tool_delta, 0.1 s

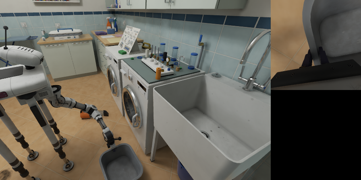R -223 1172 765, 8 100 5, 50 0 -87, 23. Base. Camera 1307, 0 53 85, 100 1 0

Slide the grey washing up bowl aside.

R494546499501500501477
